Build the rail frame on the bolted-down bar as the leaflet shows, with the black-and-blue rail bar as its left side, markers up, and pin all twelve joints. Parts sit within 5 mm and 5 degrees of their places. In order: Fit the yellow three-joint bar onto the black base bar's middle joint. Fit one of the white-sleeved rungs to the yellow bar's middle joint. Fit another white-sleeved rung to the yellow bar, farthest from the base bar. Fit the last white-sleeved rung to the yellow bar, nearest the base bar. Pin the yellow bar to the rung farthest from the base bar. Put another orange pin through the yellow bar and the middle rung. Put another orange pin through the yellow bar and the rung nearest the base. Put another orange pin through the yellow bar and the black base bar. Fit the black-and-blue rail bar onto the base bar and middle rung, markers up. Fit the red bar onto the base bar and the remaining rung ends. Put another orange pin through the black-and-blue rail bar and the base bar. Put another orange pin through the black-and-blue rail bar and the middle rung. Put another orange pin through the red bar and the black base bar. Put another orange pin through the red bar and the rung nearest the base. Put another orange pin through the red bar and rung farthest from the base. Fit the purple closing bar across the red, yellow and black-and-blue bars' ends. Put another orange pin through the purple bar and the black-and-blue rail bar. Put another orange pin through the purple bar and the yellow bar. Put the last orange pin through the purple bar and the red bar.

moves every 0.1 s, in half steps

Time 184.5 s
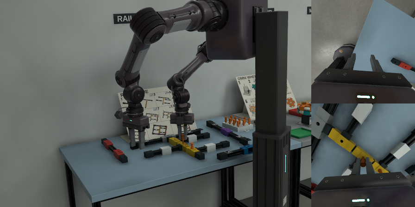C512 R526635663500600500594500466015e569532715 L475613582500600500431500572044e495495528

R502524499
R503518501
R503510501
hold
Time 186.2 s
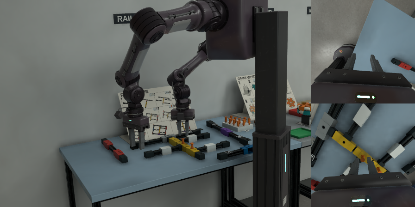C512 R528628666500600500594500466025e571530720 L475613582500600500430500572044e495495528

R555480562e545474557
R565492574
R571498579
R571498579
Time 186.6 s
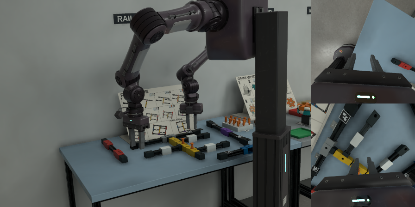C512 R541626681500600500594500466025e585524733 L475613582500600500431500572044e495495528

R568498577
R568500577
R568500577e577462532
R568500577e575460525
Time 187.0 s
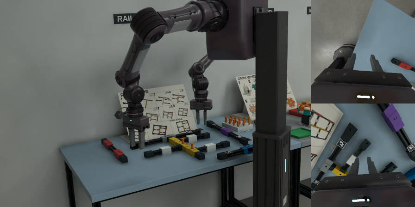C512 R556626698500600500594500466025e603517742 L475613582500600500430500572044e495495528

R568500577
R571500579
R571500579
R571500579
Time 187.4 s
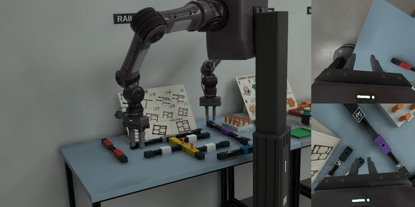C512 R571626716500600500594500466025e622509745 L475613582500600500430500572044e495495528

R568500577
R568500577
R568500577
R568500577
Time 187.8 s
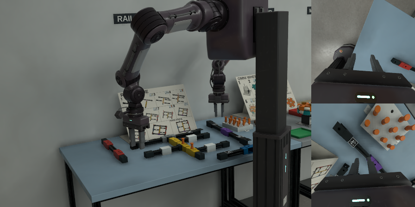C512 R585626733500600500594500466025e637502743 L475613582500600500430500572044e495495528

R568498577
R568498577
R565504574
R559514568
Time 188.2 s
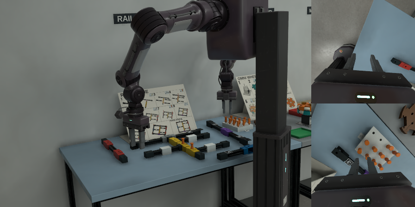C512 R600626750500600500594500466025e645497740 L475613582500600500431500572044e495495528

R545526551
R528538529e476514510
R512546511
R501544504
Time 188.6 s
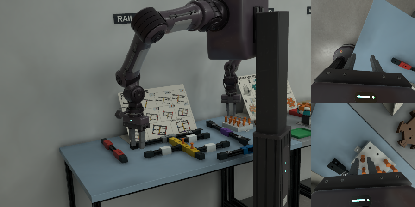C512 R607634758500600500594500466025e642500741 L475613582500600500431500572044e495495528

R501534497
R501514497
hold
hold
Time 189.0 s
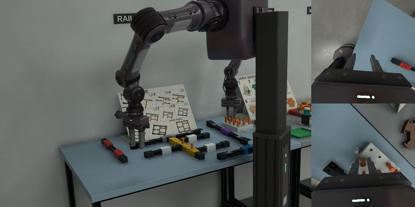C512 R607639758500600500594500466025e639503742 L475613582500600500431500572044e495495528

hold
R499500498500500500475
hold
hold
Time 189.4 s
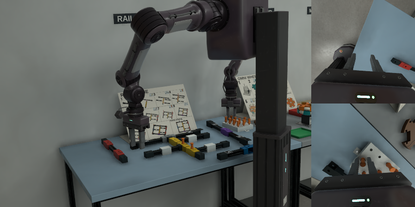C512 R607639758500600500594500466025e639503742 L475613582500600500430500572044e495495528

R502498499
hold
hold
hold
hold
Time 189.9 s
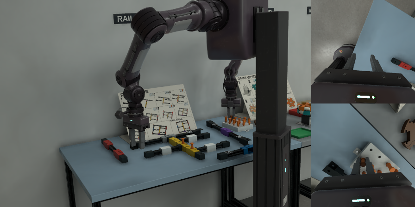C512 R607639758500600500594500466015e639503742 L475613582500600500431500572044e495495528

R500488500
R502468499
R499450496
R493438492
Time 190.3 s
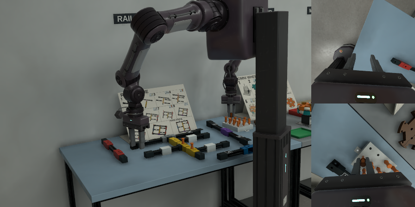C512 R606633758500600500594500466015e643499741 L475613582500600500430500572044e495495528

R479436479
R459438463
R440450448
R430470438
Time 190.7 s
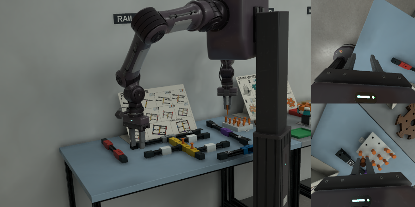C512 R598620751500600500594500466015e648495739 L475613582500600500430500572044e495495528

R423488434
R420500433
R422506432e430524524
R422506430
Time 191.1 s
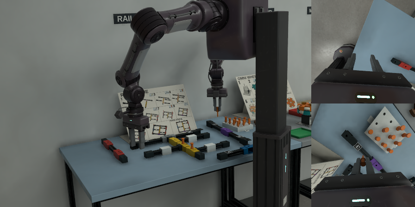C512 R580619736500600500594500466014e636499744 L475613582500600500431500572044e495495528

R420506433
R422506432
R422506432
R422506432
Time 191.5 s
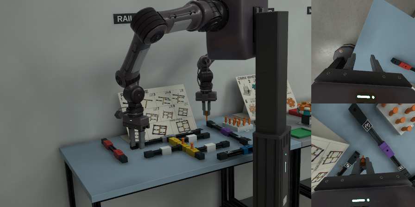C512 R563620721500600500594500466014e618507746 L475613582500600500431500572044e495495528

R420506433e403532491
R422506432e400530483
R422506432e404530475
R422506432
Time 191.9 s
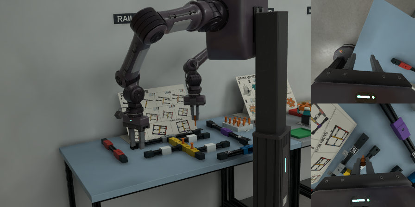C512 R545622706500600500594500466014e597514742 L475613582500600500430500572044e495495528

R422504432
R422504432
R423508434
R426516437
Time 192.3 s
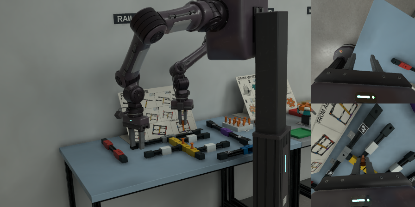C512 R527624691500600500594500466014e579520732 L475613582500600500430500572044e495495528

R440522448
R462526466
R483522484501498502500
hold
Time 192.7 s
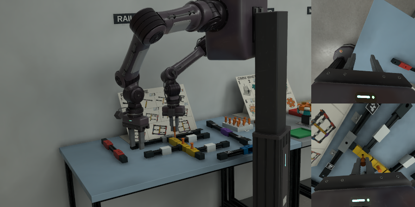C512 R517629683500600500594500467014e569525723 L475613581500600500430500572044e495495528

R503500501
hold
hold
R500504500
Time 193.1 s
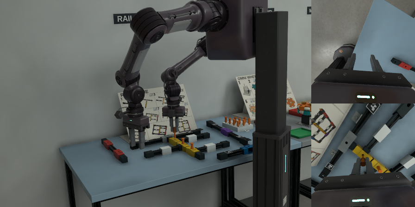C512 R517629683500600500594500467014e569525723 L475613582500600500431500572044e495495528

R500510500
R502518499e490502488
R502522499
R503526501
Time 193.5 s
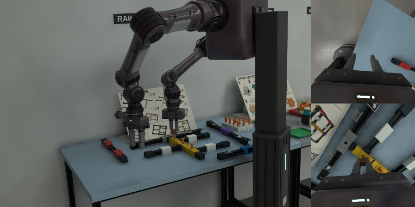C512 R516633683500600500594500467014e568526721 L475613582500600500430500572044e495495528

R503528501
R502524499
R504520499
hold
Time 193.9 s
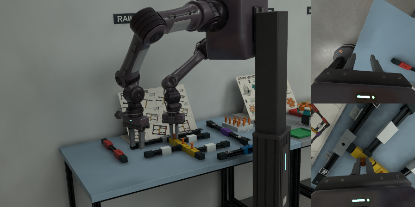C512 R516639683500600500594500467014e568528719 L475613582500600500431500572044e495495528

hold
R503504501
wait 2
R503504501500502500511
hold
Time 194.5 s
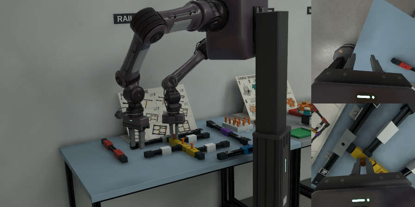C512 R516639683500600500594500467014e568528718 L475613582500600500431500572044e495495528

hold
hold
hold
hold
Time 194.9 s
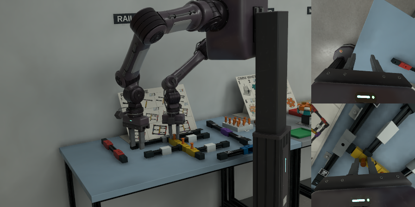C512 R516639683500600500594500466025e568529718 L475613582500600500431500572044e495495528

R504494501
R504474499
R503454501500498500500
R508448506
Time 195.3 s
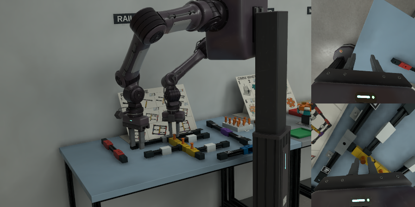C512 R516634683500600500594500467025e568526720 L475613582500600500430500572044e495495528

R517452514
R540464534
R563476554
R577488566e566476557
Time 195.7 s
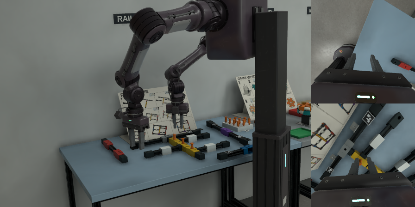C512 R524626690500600500594500467025e577522730 L475613582500600500430500572044e495495528

R583494571e573474553
R585498570e579476545
R582500569e581476538
R582500569e581474531
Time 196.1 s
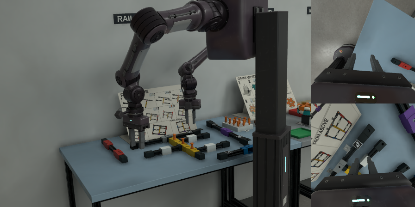C512 R542626705500600500594500467025e594516741 L475613582500600500430500572044e495495528

R583500571e584472526
R583500571e584470520
R583500571e582468514
R583500571500502500500
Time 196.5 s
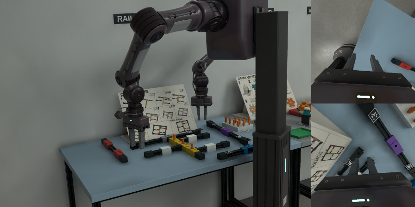C512 R560626721500600500594500467025e613509745 L475613582500600500430500572044e495495528

R583500571
R582500569
R582500569
R583500571
